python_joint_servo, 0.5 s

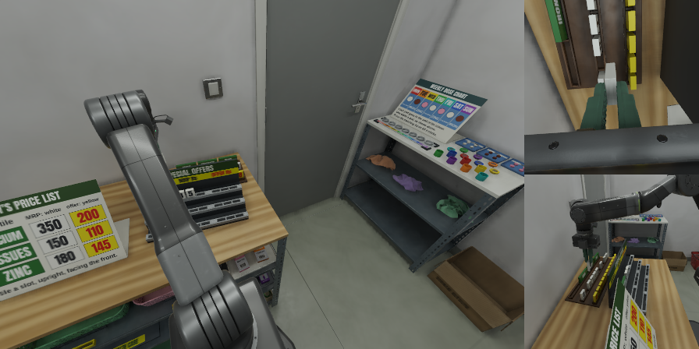R joints -12 59 39 0 83 -71, 754 76 211, 0 0 -100, -99 12 0, 11. Torso joints 540. Base. Camera -90 -33 734, 68 -31 -66, -41 -91 0
arm.servo_j([-0.202, 1.022, 0.674, 0.001, 1.440, -1.247])
arm.gripper.move(0.011)
torso.move(0.540)
base.move(0.000, 0.000, 0.000)

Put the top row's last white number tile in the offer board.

arm.servo_j([-0.122, 0.703, 1.068, 0.001, 1.368, -1.323])
arm.gripper.move(0.000)
